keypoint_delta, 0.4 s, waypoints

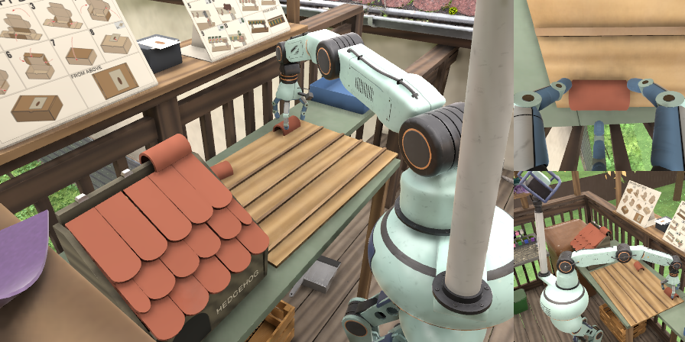R 89 674 1308, 0 100 -1, -95 -1 -30, 92, tips 0 -54 147, 46 27 146, -47 26 147. Base. Camera 728, -3 57 82, 100 4 0

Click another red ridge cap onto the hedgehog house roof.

R501526499473500493525499510t500515500i487493500m513493500
